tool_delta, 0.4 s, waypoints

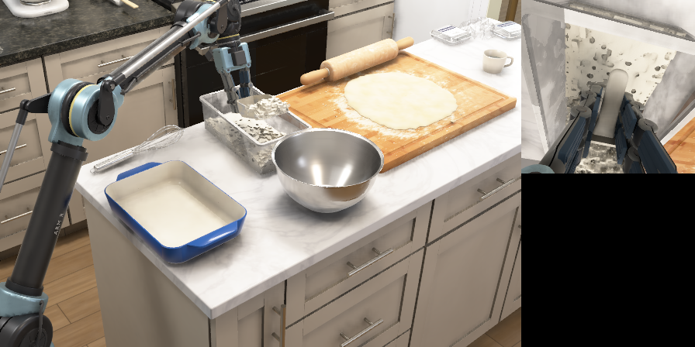R -43 909 1731, 21 92 -33, 84 1 55, 23. Camera 1005, 0 55 84, 100 -1 0

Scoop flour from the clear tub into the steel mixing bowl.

R495500480500489500477
